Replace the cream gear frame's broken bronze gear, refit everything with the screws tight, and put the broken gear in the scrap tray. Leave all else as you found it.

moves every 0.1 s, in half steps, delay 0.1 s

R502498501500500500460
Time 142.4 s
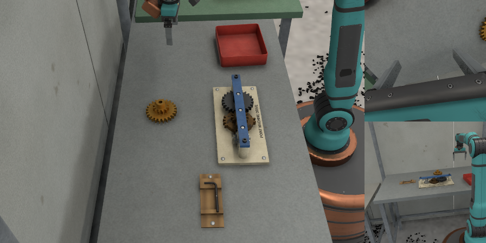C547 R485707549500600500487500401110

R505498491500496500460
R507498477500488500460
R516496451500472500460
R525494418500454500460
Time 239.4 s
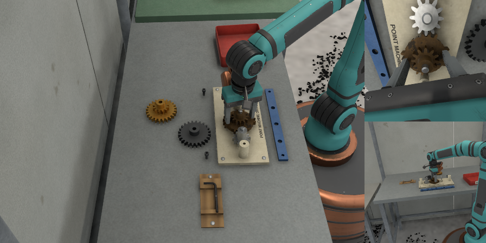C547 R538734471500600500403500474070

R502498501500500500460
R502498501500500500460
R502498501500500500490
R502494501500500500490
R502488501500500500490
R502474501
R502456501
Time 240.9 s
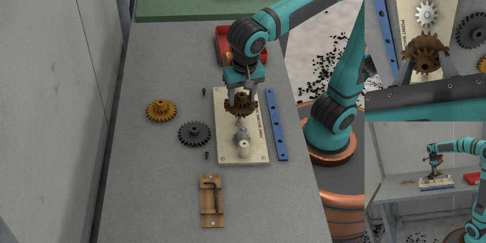C547 R538714475500600500403500474053

R515482640
R517490655
R519492660
R519492662
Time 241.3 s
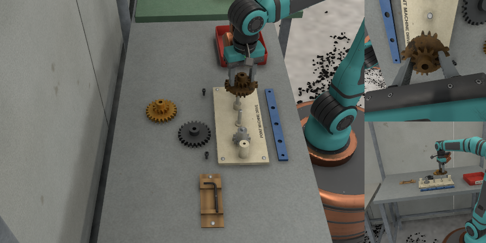C547 R540712494500600500403500474053

R519492662
R518492664
R518494664
R518494664
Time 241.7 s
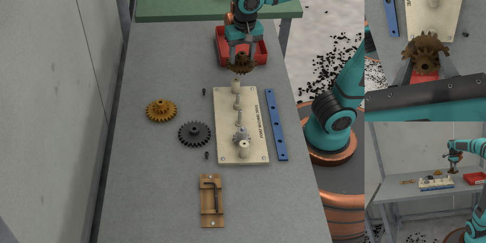C547 R543712520500600500403500474053

R518494664
R518492664
R518496657
R517502647
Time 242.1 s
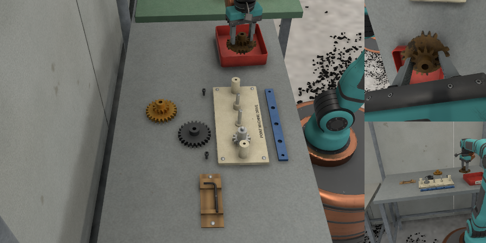C547 R546712550500600500403500474053

R515514621
R511530588
R508536553
R505532525
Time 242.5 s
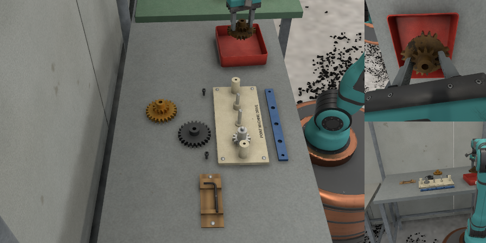C547 R547715567500600500403500474053

R503520509
hold
R500500500499500502500
hold
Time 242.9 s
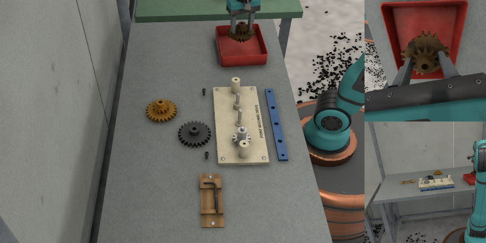C547 R548720571500600500403500474053

hold
R503492499
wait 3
R503492497
hold
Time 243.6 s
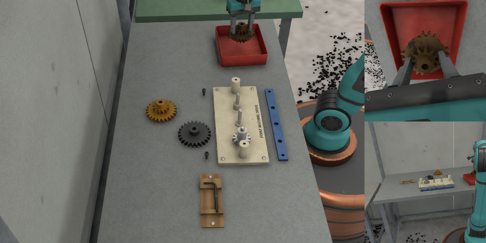C547 R548721570499600500403499474053

hold
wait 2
R500496500
R500502500
R500514500
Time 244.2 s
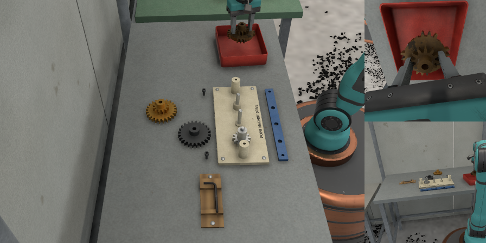C547 R548721570499600500403499474053

R503524499
R503532499
R502536501501500498500
R502538501
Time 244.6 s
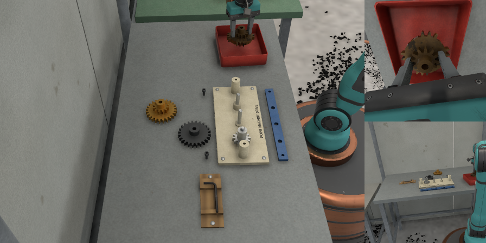C547 R548725570499600500403499474053

R502540501
R503536499
R503528499
R503520499
